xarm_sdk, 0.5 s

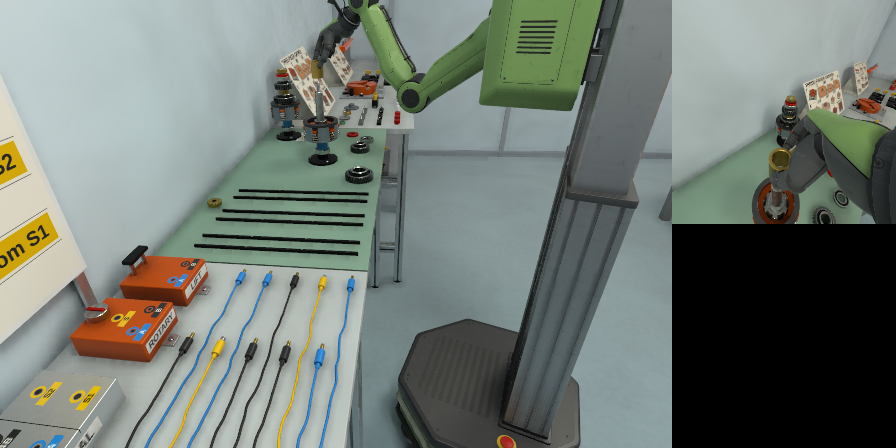R 638 -209 1110, 33 34 -88, 72 -69 0, 19, tips 16 24 124, 16 69 125, 7 45 63, -10 43 56. Base. Camera 16 907 1303, 40 -76 -51, -90 -44 -4
arm.set_servo_cartesian([638.5, -208.8, 1110.3, -180.0, -28.1, 46.1])
arm.set_gripper_position(165)
arm.move_thumb(15.6, 23.6, 123.9)
arm.move_index(15.9, 69.4, 125.1)
arm.move_middle(6.6, 45.1, 63.0)
arm.move_ring(-9.9, 43.2, 55.8)
base.move(0.0, 0.0, 0.0)

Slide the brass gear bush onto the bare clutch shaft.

arm.set_servo_cartesian([637.7, -206.4, 1086.3, -179.9, -28.2, 46.1])
arm.set_gripper_position(30)
arm.move_thumb(18.2, 44.5, 117.9)
arm.move_index(17.9, 50.0, 119.5)
arm.move_middle(6.6, 45.2, 63.0)
arm.move_ring(-9.8, 43.3, 55.8)
